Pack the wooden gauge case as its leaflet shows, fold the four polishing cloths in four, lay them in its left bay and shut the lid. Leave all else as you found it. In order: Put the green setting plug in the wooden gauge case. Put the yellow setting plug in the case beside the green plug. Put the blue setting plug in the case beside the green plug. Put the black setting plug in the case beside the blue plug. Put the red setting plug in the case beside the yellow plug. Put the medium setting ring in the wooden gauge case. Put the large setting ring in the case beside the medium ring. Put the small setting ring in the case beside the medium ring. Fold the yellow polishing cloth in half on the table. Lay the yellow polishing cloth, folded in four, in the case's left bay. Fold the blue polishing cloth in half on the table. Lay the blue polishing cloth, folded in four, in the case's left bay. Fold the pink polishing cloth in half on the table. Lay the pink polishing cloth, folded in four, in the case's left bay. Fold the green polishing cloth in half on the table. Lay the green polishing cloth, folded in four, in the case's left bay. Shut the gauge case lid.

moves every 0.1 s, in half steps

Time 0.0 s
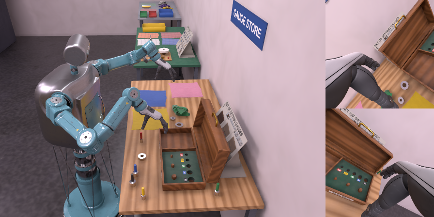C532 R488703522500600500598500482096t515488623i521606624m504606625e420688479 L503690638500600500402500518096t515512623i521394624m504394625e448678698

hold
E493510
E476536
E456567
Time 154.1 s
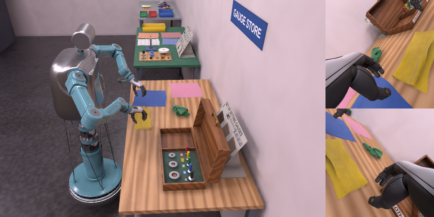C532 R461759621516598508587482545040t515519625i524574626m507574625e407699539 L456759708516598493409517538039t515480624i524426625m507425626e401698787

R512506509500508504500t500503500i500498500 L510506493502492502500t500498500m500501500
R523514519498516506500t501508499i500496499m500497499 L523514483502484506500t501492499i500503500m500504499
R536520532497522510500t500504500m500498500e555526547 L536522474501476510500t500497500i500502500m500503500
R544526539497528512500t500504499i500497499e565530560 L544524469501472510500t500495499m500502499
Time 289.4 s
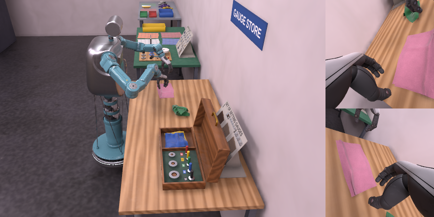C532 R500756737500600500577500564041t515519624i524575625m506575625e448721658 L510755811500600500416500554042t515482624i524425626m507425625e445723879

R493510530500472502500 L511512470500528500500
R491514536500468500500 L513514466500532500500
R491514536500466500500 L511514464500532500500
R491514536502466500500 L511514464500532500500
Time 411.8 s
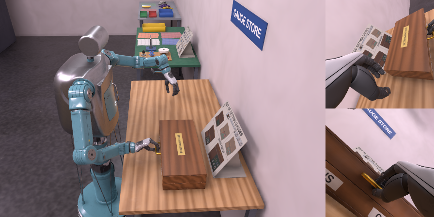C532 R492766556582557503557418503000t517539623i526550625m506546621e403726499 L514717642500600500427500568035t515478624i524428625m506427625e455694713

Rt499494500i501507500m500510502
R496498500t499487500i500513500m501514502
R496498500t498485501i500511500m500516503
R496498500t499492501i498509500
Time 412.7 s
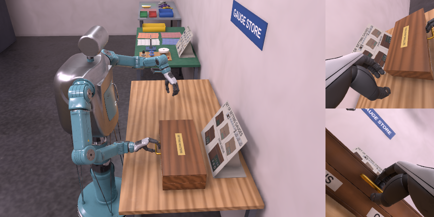C532 R491765556582557503557418503022t515528624i523565625m507565625e402726498 L514717642500600500427500568035t515478624i524428625m506427625e455694713

hold
Rm500504501
R498498500 L498500502t500506500i500494500m500495500
R492492501 L496500504500498498500t500511500i500489500m500489500
R482486499m500503501 L493500508498496498500t500516500i500484500m500485500
R472480498m500499500 L489500513498494496500t500518500i500483500m500483500
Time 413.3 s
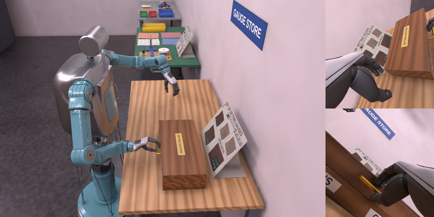C532 R489763556582557503557418503024t515528624i523565625m507568626e401725497 L513717643501600500426501567054t515487624i524418626m507418625e454694714

R468476496500498502500t500494500i500506500m500504499 L487500515496494496500t500518500i500483500m500483500
R471472492501498508500t500491500i500509500m500506499 L485500515496494496500i500488500
R479468487499496514500 L487500515498494496500m500493500
R483464485499494518500 L487500515498494496500
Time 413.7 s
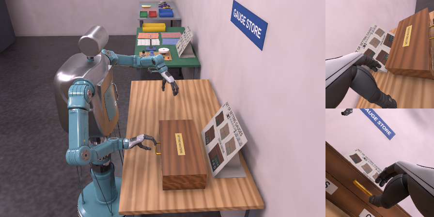C532 R483758554578562504562421504037t515521624i523573625m507573625e398720491 L511717646504600497423505564089t515505624i524401626m507402625e449693718

R487464483499494520500 L487500515498494496500
R487464481497494522500 L487500515498494496500
R491464481498492524500t500495500i500505500m500505500 L487500515496494496500
R497462478498490524500t500490500i500510500m500511500 L487500515496494498500
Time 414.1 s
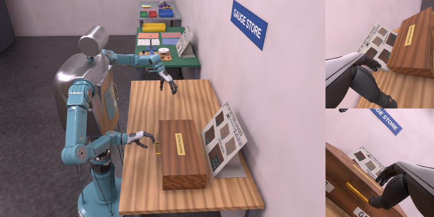C532 R480751551567574507573433508041t515519624i523575625m507575625e397710483 L508717649507600495421508560090t515505624i524400626m507401625e444693722

R500464476496488524500t500485500i500515500m500515500 L487500515498494498500
R502464474496488526500t500482500i500517500m500517500 L487500515498494496500
R504466474496488526500t500483500i500516500m500516500 L487500515498494496500
R504464476496488526500 L487502515496494496500
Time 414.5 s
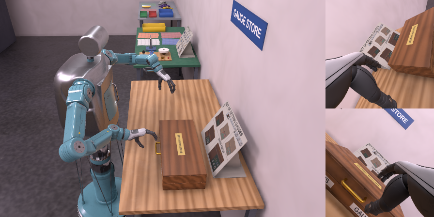C532 R479743545552585510583448517079t515500625i523594625m507594625e400695474 L505717653510599494418511556090t515505624i524400626m507401625e439691726

R505470480495490522500 L489500513498494496500
R503478484497494516500 L491500509498496498500
R501488490499498510500 L494500504
hold
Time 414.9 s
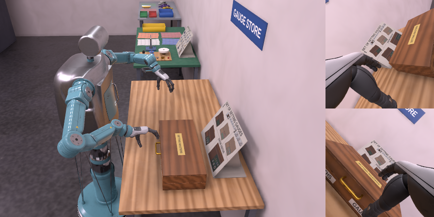C532 R479739542540591510588459522090t515494624i523599625m507599625e401686471 L503717654511599492417514554090t515505624i524400626m507401625e436690728

hold
hold
hold
hold
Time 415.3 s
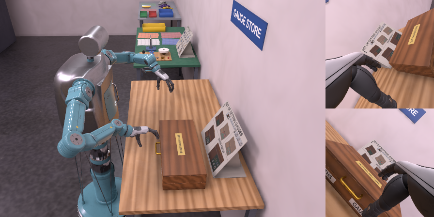C532 R479739542540591510588459522090t515494624i523599625m507599625e401686471 L503717654511599492417514554090t515505624i524400626m507401625e436690728

hold
hold
hold
hold
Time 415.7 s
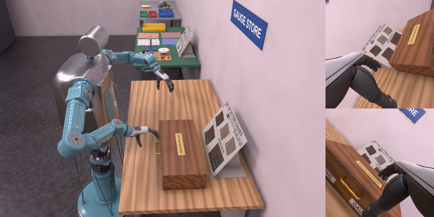C532 R479739542540591510588459522090t515494624i523599625m507599625e401686471 L503717654511599492417514554090t515505624i524400626m507401625e436690728

done
